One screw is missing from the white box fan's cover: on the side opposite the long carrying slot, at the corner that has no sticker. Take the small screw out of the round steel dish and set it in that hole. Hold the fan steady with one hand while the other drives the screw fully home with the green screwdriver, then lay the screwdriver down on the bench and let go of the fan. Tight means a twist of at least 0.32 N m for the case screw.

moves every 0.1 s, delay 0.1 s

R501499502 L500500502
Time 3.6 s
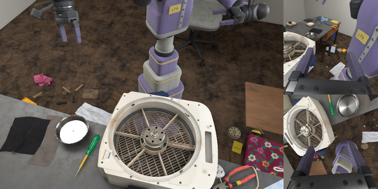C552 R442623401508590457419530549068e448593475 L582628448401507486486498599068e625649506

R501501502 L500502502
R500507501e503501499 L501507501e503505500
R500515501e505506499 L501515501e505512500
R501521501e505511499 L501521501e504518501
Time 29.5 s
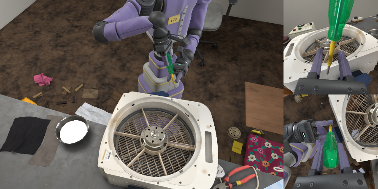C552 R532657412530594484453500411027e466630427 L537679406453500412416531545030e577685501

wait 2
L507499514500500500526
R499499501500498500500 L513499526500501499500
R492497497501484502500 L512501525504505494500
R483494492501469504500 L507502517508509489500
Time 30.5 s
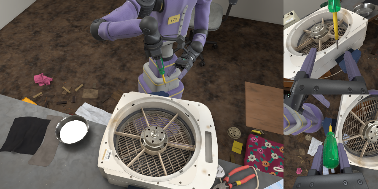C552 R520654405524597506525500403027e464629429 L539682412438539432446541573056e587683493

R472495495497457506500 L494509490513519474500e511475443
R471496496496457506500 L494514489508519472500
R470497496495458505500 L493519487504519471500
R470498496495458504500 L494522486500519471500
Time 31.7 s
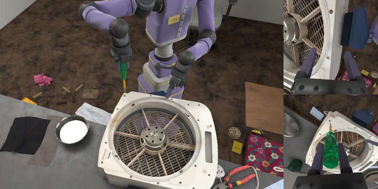C552 R484656401500600500590500544027e452619446 L534696400465587467524543587056e583663462

hold
hold
hold
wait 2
L500499502
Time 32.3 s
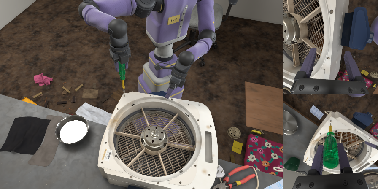C552 R484656401500600500589500546027e452618446 L533696400464587467524543587056e583663462

hold
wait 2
R501500502 L497508498
R501501502 L493518495
R501502503 L492520494
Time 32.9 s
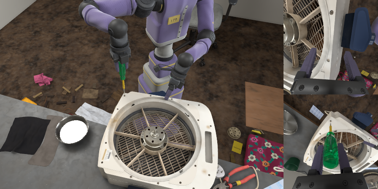C552 R484657401500600500589500546027e452618446 L532701399464587467523542587056e580663462

R501502503 L494517495
L497510498
hold
hold
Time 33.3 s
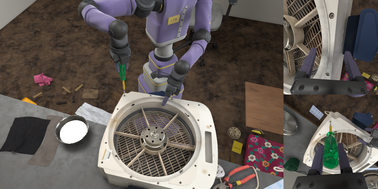C552 R484657402500600500589500546027e451618447 L530706397464587467524543587056e576662461

R500499502
L500499502500500500460
L500499502500500500460
L501498502500500500460
L501498502500500500461
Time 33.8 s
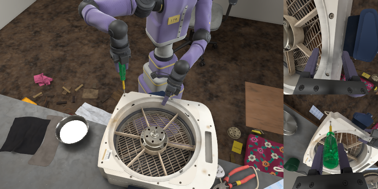C552 R484657402500600500589500546027e451618447 L530706396464587467524543587034e576662461

hold
hold
hold
hold
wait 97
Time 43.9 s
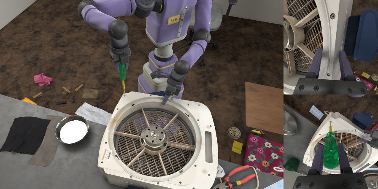C552 R484657402500600500589500546027e451618447 L530706396464588468524542588034e576662461

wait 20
R501503502
R500508502
R500508502
R501507502500504500500
R502504502500525500500
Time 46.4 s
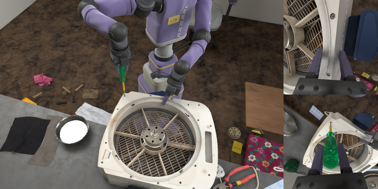C552 R484660402500600500589500545027e451618447 L530706397464588468524542588033e576662461

R502503501499546500500
R503503500499556500500
R503503500500559500500e502505494
R503502500500558500500
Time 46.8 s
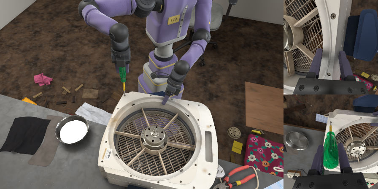C552 R485661402499600500598501479027e452619446 L530706397465588468524541588033e575661461

R503502500499558500500
R502503500499559499500
R502503499499559499500
R502502498499559499500
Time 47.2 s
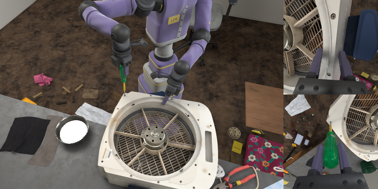C552 R485661401499600501546501411027e452619445 L530706397465588468524541588033e575661461

R501502498498559499500
R500503499498559500500
R500503499498559500500
R500503499498559500500
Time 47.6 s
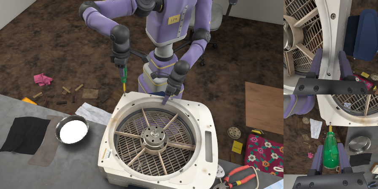C552 R485661400499600501461501408027e452619445 L530706397465588468524541588033e575661461

R499502499498559500500e500504498
R498502500498559500500
R498502501499559500500
R498502502499559501500
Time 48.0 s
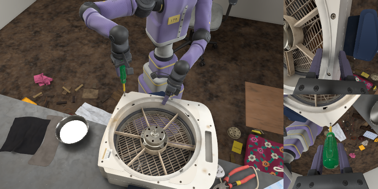C552 R484661399500600501404500472027e452619445 L530706397465588469524541588033e575661461

R498502502499558501500
R498502503499558500500
R499502503499559500500
R500502503500559500500
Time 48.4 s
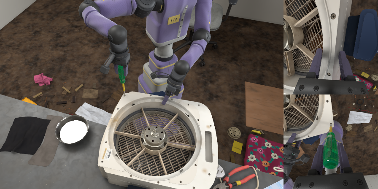C552 R483661400500600500417500556027e452618446 L530706397465588468524541588033e575661461

R500502503500559500500
R501502504499559500500
R501502504499559500500e500503499
R502502504499559499500
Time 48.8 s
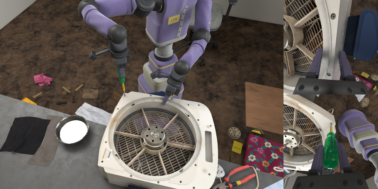C552 R483661401499600500491500600027e451618447 L530706397465588468524541588033e575661461

R502501503499555499500
R502495502499534499500
R502489501500508499500
R501490501500478500500
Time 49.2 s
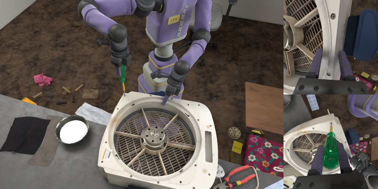C552 R483660401500600500550500586027e451618447 L530706397465588469524541588033e575661461

R500495501500454500500
R500498501500444500500
R500499500500442500500
R501499499499442500500
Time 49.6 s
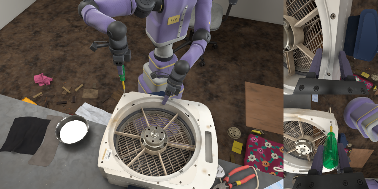C552 R483658401500600501484499599027e452618447 L530706397465588468524541588033e576661461

R502499499499442500500
R502499500500442500500
R502499501500442500500
R502499501500442500500
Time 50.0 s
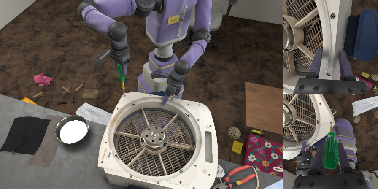C552 R483658400500600500413499549027e452618446 L530706397465588468524541588033e576661461

R503499501500442500500
R503499501500442500500
R503499502500442500500
R503499503500442499500
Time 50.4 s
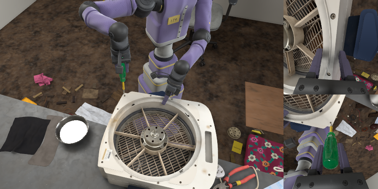C552 R484658399499600500407499463027e452619445 L530706397465588468524541588033e576661461

R503499504500442499500
R502499504500442500500
R501499504500442500500e501505496
R501499504500442500500
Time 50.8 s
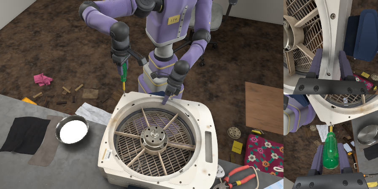C552 R485658400500600500471500404027e452619445 L530706397465588468524541588033e576661461

R501499504500442500500
R500499504500442500500
R500499504500442500500
R499499504500442500500
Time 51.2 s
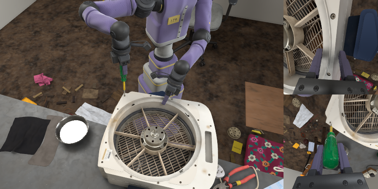C552 R485658401500600500556500417027e452619446 L530706397465588468524541588033e576661461

R499499504500442500500
R499499503500442500500
R498499503500442501500
R498498502500442501500
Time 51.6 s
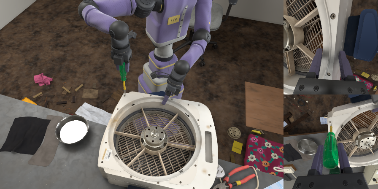C552 R485658402500600500600500492027e451618447 L530706397465588468524541588033e576661461

R498498502500446500500
R499499502500466500500
hold
hold
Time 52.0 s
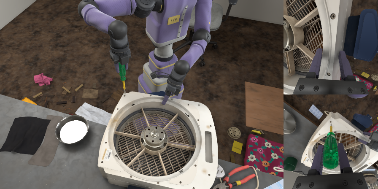C552 R484658402500600500585500553027e451618447 L530706397465588468524541588033e576661461

R501499502500500500500
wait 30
R499501502
R498504502
R498504502e500505498
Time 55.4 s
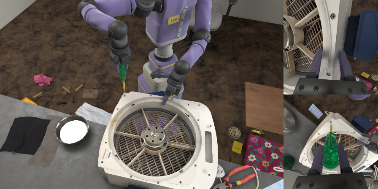C552 R483659402500600500585500553027e451617448 L530706397465588468524541588033e576661461

R500503502
R501504502
R501506502500503500500
R501504502499524500500
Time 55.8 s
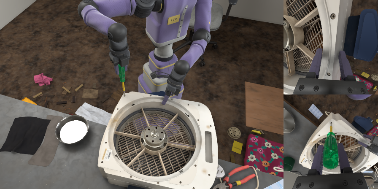C552 R483661402500600501585500552027e451618448 L530706397465588468524541588033e575661461

R502503502499547500500
R503503502499557500500
R504503501499559500500
R504503500500560500500
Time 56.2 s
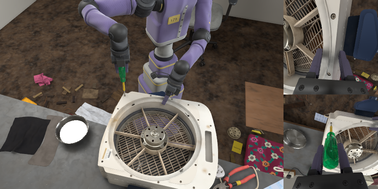C552 R484661403500600500599500487027e451618448 L530706397465588468524541588033e575661461

R504503500500560500500
R503503500499560500500
R503503500499560500500
R503503499499560500500
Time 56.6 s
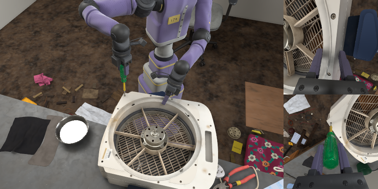C552 R485661402499600501552501414027e452619446 L530706397465588468524541588033e575661461

R502503498499559500500
R501503498499559499500
R501503498499560499500
R500503498499560500500
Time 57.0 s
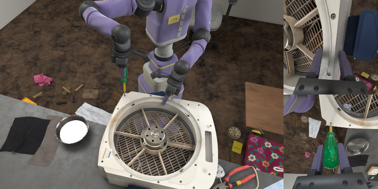C552 R486661401499600501466501406027e452619445 L530706397465588468524541588033e575661461

R499503499499560500500
R499503499499560500500
R498503499499560500500e500504498
R498503500499559500500
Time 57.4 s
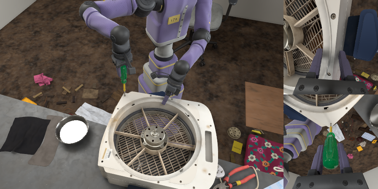C552 R485661399499600501405500468027e452620445 L530706397465588468524541588033e575661461

R498502501499559500500
R498502502499560500500
R498503502499560500500
R498503503499560500500
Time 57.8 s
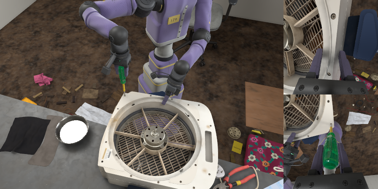C552 R484661399499600501416499554027e452619445 L530706397465588468524541588033e575661461

R498503503499560499500
R499502504499560500500
R500502504499560500500e499502501
R501502504499560500500
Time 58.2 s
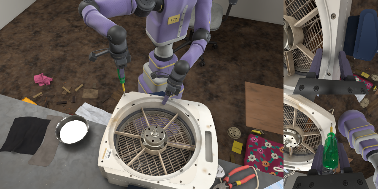C552 R482662400499600501490499599027e451618447 L530706397465588468524541588033e575661461

R501501504499555500500
R501495503499535499500
R501489502499509499500
R501490501499478500500
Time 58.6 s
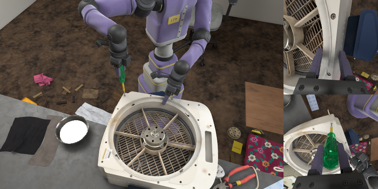C552 R483660401500600501550500586027e451617448 L530705397465588469524541588033e575661461

R501495500500453500500
R501499499500444500500
R502499499500443500500
R502499499500442500500
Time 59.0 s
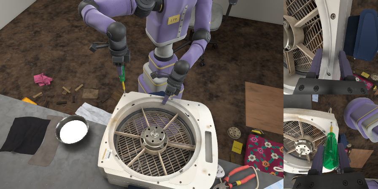C552 R483659400500600500483499599027e452618446 L530706397465588468524541588033e576661461

R503499499499442500500
R504499500499442500500
R504499501500442500500
R503499501500442500500
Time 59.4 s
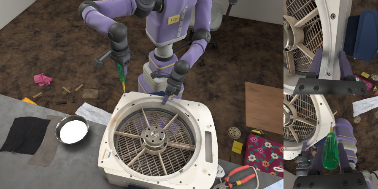C552 R484659399499600500413499549027e452619445 L530706397465588468524541588033e576661461

R503499502500442500500
R504499503500442500500
R504499504500442500500
R503499504500442499500
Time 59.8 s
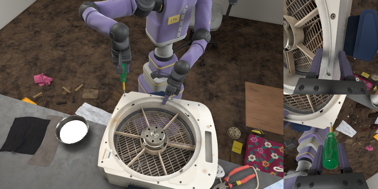C552 R485659399499600500407499463027e452619445 L530706397465588468524541588033e576661461

R502499504500442499500
R501499505500442500500e500504498
R501499505500442500500
R500499505500442500500
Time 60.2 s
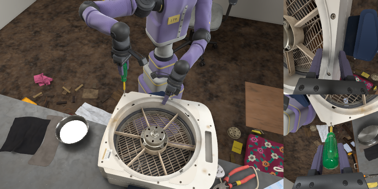C552 R486659401500600500471500404027e452619445 L530706397465588468524541588033e576661461

R499499505500442501500
R499499505500442500500
R499499504501442500500
R498499503500442500500
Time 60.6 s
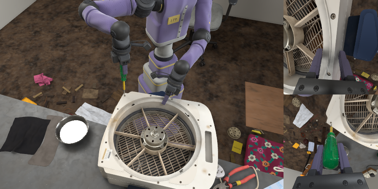C552 R485659402500600500557500418027e451618447 L530706397465588468524541588033e575661461

R497499503500442500500
R497499503500442501500
R498499502500442500500
R498498501500442500500
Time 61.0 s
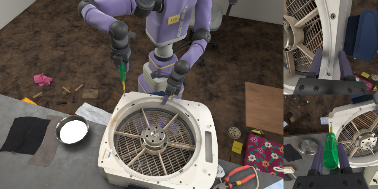C552 R484659402500600500600500493027e451617448 L530706397465588468524541588033e576661461

R498499500500446500500e501505496
R499499500500467501500
R500499501500489501500
R500499502
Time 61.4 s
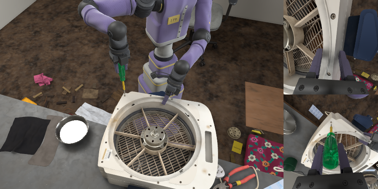C552 R483659402499600501585500553027e451619447 L530706397465588468524541588033e576661461

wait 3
R501499502
hold
hold
R500499502499499499500
hold
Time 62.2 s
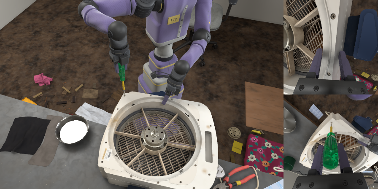C552 R483659402499600500585500553027e451618448 L530706397465588468524541588033e576661461

R501499502500500500500
hold
hold
hold
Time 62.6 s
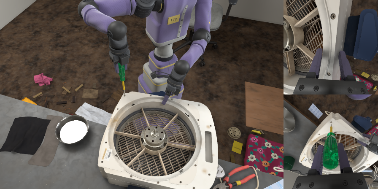C552 R483659402500600500585500553027e451618448 L530706397465588468524541588033e576661461

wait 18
R499501503
R498503504
R499503503
R500503502
R501505502
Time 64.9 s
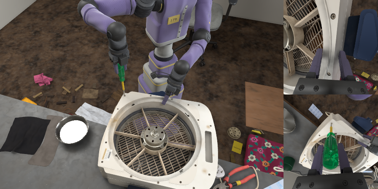C552 R482660402500600500585500553027e451618449 L530706397465588468524541588033e576661461

R501506502500504500500
R503505503500525500500
R504504503500547500500
R505504502500556500500
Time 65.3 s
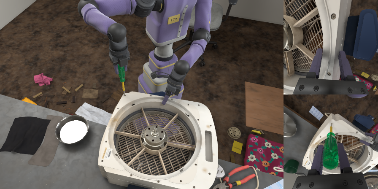C552 R483661403500600500596500530027e451617449 L530706397465588468524541588032e575661461

R506504502500559500500
R506504501500559500500
R506504500500559499500
R506504499500559499500
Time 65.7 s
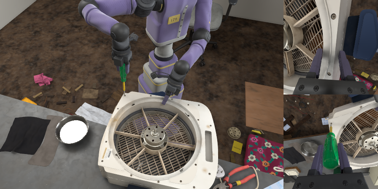C552 R485661403499600500583501445027e451618447 L530706397465588469524541588032e575661461

R505504498500559499500
R504503497499559500500
R503503497499559500500
R502503496499559499500
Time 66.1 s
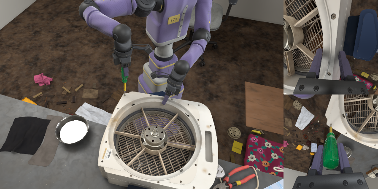C552 R487662402499600500509501400027e452619445 L530706397465588468524541588032e575661461

R501503496499560499500
R500503496499560499500
R499503497499560500500
R497503497499560500500
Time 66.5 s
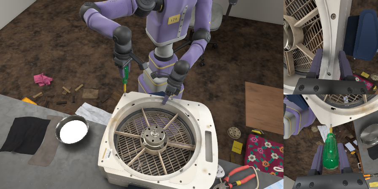C552 R487662399499600500428500431027e453620443 L530706397465588468524541588032e575661461

R496503498499559499500e500504497
R496502499499559499500
R496502500499560500500
R496502502500560500500
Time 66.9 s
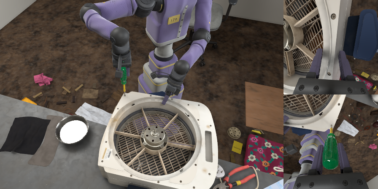C552 R484662398499600500401499513027e453620444 L530706397465588468524541588032e575661461

R496503503499560499500
R497502504499559499500
R498502505499559499500
R499502505499560499500
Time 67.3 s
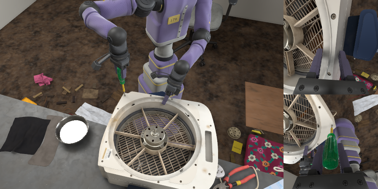C552 R482662399499600500448499585027e452618446 L530706397465588468524541588032e575661461

R500502506499560499500
R501502506499560499500e498500504
R501501506499556499500
R501495504499535499500
